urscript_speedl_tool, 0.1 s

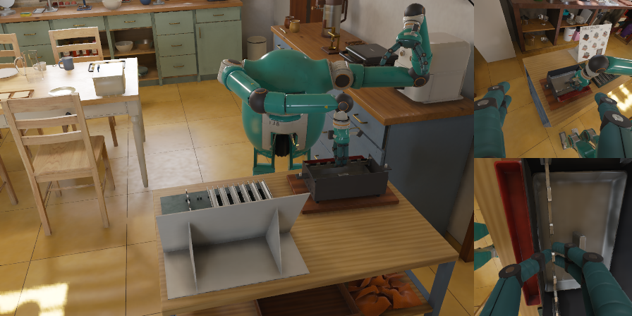R 362 836 1368, 1 100 -8, 13 -8 -99, 0, tips 0 -8 144, 12 7 146, -12 7 146. L 599 510 1509, -31 65 -70, -95 -12 30, 126, tips 0 75 145, 12 -74 147, -12 -74 147. Base. Camera 940, -1 51 86, 100 3 0

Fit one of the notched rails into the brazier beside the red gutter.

speedl(in_tool([0.000, 0.000, 0.000, 0.00, 0.00, 0.00]), a=5) # right
rq_move(255) # right
set_thumb([0.000, -0.130, 0.050]) # right
set_index([0.000, 0.090, 0.040]) # right
set_middle([0.000, 0.090, 0.040]) # right
speedl(in_tool([0.000, 0.000, 0.000, 0.00, 0.00, 0.00]), a=5) # left
rq_move(0) # left
set_thumb([0.000, 0.000, 0.000]) # left
set_index([0.000, 0.000, 0.000]) # left
set_middle([0.000, 0.000, 0.000]) # left
set_base([0.000, 0.000, 0.00])
